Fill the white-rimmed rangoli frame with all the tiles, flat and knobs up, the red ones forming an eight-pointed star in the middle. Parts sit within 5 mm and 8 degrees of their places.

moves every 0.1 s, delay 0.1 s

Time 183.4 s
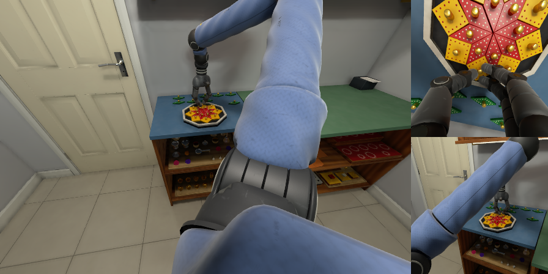C539 R494612473500600500409500458003t500485677i515513679m485509678e565484395 E436539

hold
Rt500502500
Rt500501500i500499500
Rt500499500i500501500m500501500
Rt500498500i500502500m500503500
Rt500496500i500504500m500504500
Rt500496500i500504500m500504500
hold
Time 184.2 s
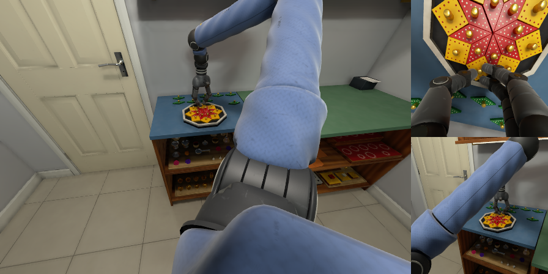C539 R494612473500600500409500458007t500484677i515514678m485511678e564484395 E436539

Rt500497500i500503500
R501498499t500497500
R501497499i500502500
R500496499t500495500i500504500m500505500
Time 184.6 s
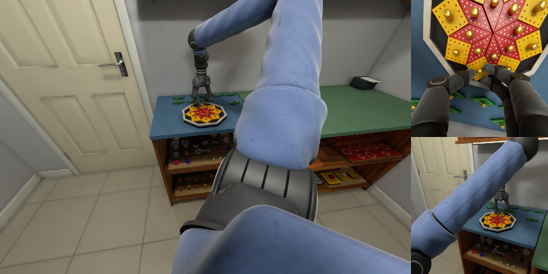C539 R495612473500600500409500458013t500480676i515518678m485514678e565484395 E436539

R500492499t500499500i500502500
R500487499m500505500
R498484502500502500500
R494484508500503500500
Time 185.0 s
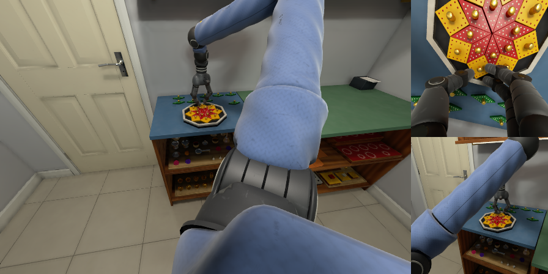C539 R494608473500600500409499459019t500478676i515520678m485519678e564482394 E436539

R488489518500504500500
R482493527500506500500i500499500
R480498532501506499500e465516520
R479501533501505500500e464519521
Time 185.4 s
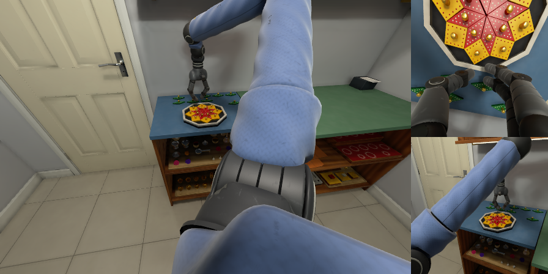C539 R487605484500600499406500466019t500478676i515520678m485519678e553484399 E436539

R480504531501505500500e467522520
R483507525501506500500
R488510518501505501500
R493508511501503501500
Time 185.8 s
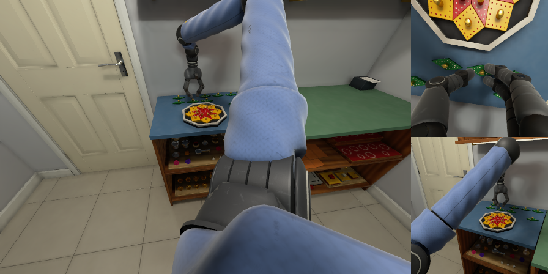C539 R481608494501600499404501473018t500479676i515519678m485519678e543489404 E436539

R497503505
hold
R500498499
hold
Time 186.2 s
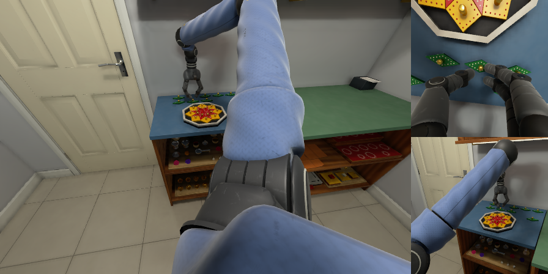C539 R479610497500600500403500475018t500479676i515519678m485519678e539492406 E436539

hold
hold
R500498498500501500500
hold
hold
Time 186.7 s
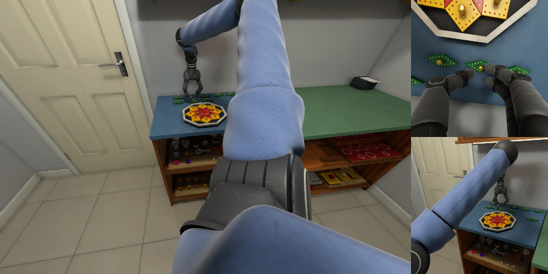C539 R479610497500600500403500475018t500479676i515519678m485519678e539492406 E436539

R500503498
R500508498t500503501i500495500m500497501
R500510499t500504501m500496501
R500507499t500505500i500494500m500495500
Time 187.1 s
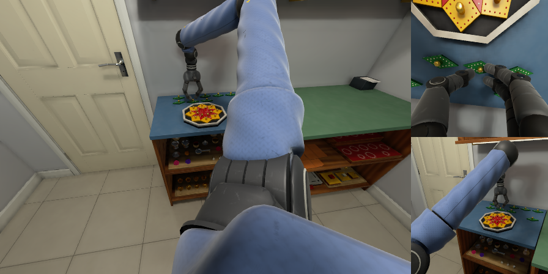C539 R479613497500600500403500475016t500480677i515517678m485518678e539493406 E436539

R500503498t500506500i500494500m500494500
R501500498t500506500i500494500m500494500
R501500498t500501500i500494500m500494500
R500501499i500499499m500494499
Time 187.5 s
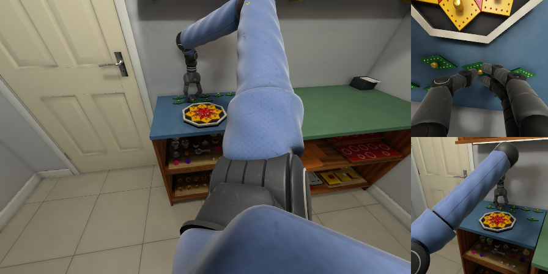C539 R479615497500600500403500475004t500485677i515512679m485511679e540494407 E436539

R500502499t500504498i500496498m500498499
R501503499t500506498
hold
hold
R500496498t500504499
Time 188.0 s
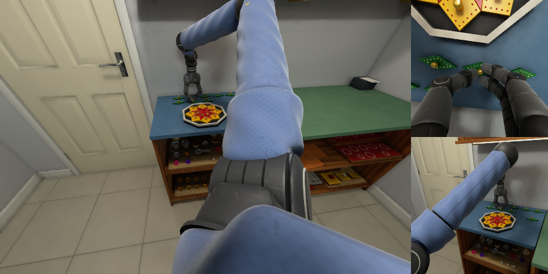C539 R479615497500600500403500475002t500486677i515512678m485509678e539495408 E436539

R501489498
R501479495500497500500
R502472490501494500500
R504473481501490500500
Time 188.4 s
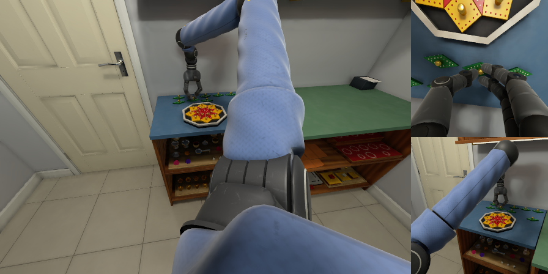C540 R479610495500600500404500473002t500486677i515513679m485509678e540492406 E436539

R507480472500487500500
R508487464499484500500
R508492461499484500500
R507498467500485500500
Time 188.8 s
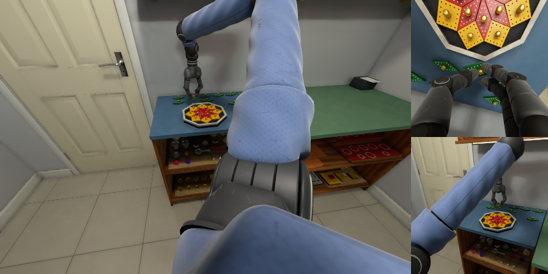C539 R482603484500600500411500454002t500486677i515513679m485509678e549485400 E436539

R505504476500487499500
R503509486499491499500
R502511492499495500500
R501509496499498500500
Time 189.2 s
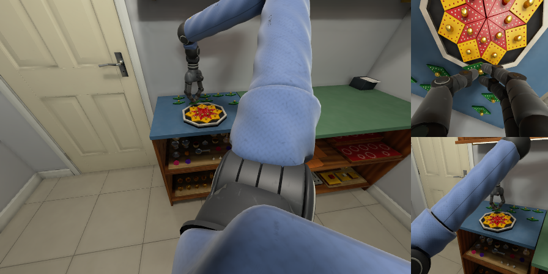C539 R483606475500600500420500440002t500486677i515513679m485509678e556483397 E436539

R501505497
R500501498
R500500499
hold
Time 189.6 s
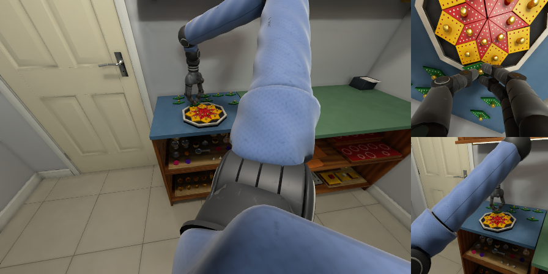C539 R483609475500600500420500439002t500486677i515513679m485509678e556484398 E436539

hold
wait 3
R501498498501501500500
R502498499501502500500
R502498499500502500500
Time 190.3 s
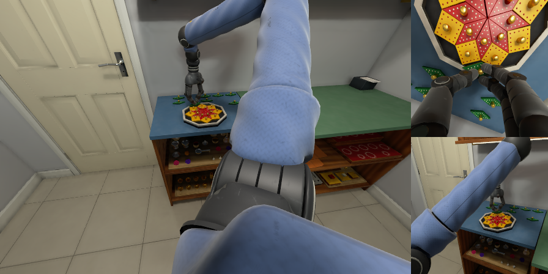C539 R484609475500600500420500440002t500486677i515513679m485509678e557485398 E436539

R501499499
R500502499
R500504499
R500505498
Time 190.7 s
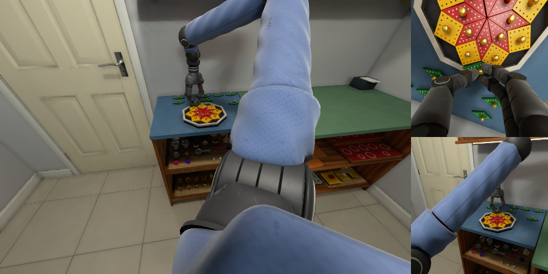C539 R484610475500600500419500441002t500486677i515513679m485509678e557485398 E436539

R500505498
hold
R501499499
hold
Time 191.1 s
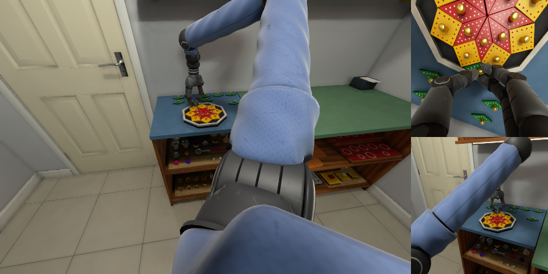C539 R484612475500600500419500441002t500486677i515512679m485509678e557487399 E436539

hold
Rt500502500
Rt500501500i500499500
Rt500499500i500501500m500501500
Rt500497500i500502500m500503500
Rt500496500i500504500m500504500
R500498499t500495500i500505500m500505500
Ri500505500
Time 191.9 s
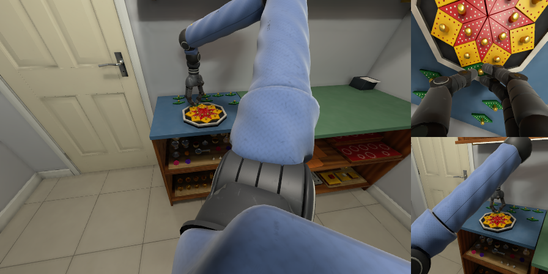C539 R484612475500600500419500441008t500483677i515516679m485512678e557487399 E436539

Rt500496500
Rt500498500
R500497498
R500496498t500499500i500502500m500505500
R501492498i500501500
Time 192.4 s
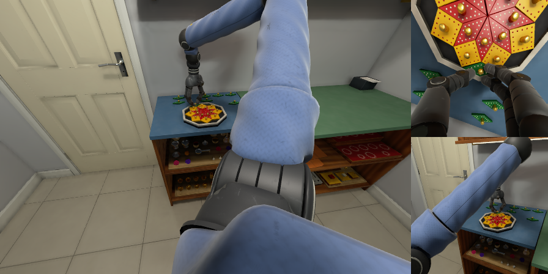C539 R484612475500600500419500441015t500480677i515519679m485514678e557486399 E436539

R501488499
R502484502500497500500
R505485506500494500500
R510489512500491500500
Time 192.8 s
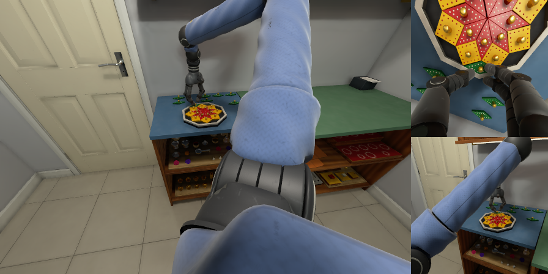C539 R484608475500600500420500440018t500479677i515520679m485519678e557484398 E436539

R516493519500488500500
R521496527501486500500
R525497532501486500500e485501505
R526500533501486500500
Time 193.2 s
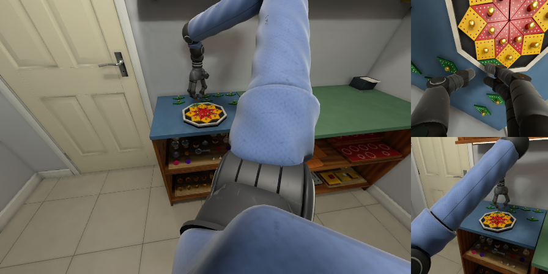C539 R490605484500600500431500428018t500479677i515520679m485519678e554482397 E436539

R524502531501486500500
R519507524501487500500
R514510517501489500500
R508509509501492500500
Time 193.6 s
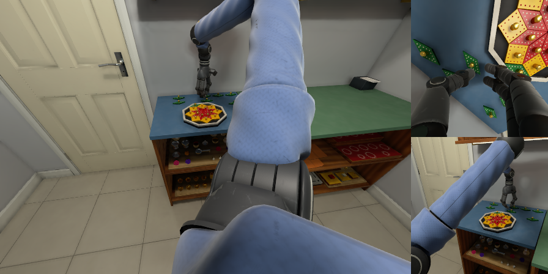C539 R500607497500600499447499415018t500479677i515520679m485519678e548483399 E436539

R504505504501495500500
hold
R501499499
hold
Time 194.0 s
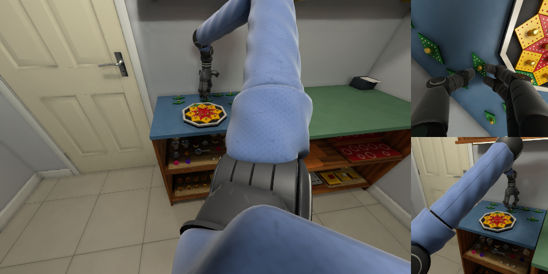C539 R502610500500600500454500411018t500479677i515520679m485519678e547485401 E436539

hold
hold
R500504499
R500509499t500505500i500494500m500497501
R500510499500501500500t500506500m500496501
